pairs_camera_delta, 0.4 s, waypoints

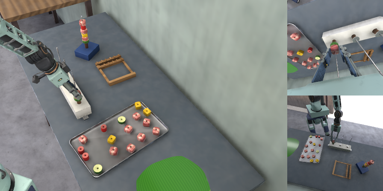R -293 -14 1271, 33 50 80, -51 -62 59, 34. Base. Camera 1042, 1 -68 -73

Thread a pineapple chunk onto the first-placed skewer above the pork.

position x=+2 y=-11 z=-10 rotation rx=+0.0 ry=-0.7 rz=+0.0 grip=+7 | base forward=+0 left=+0 turn_left=+0.0
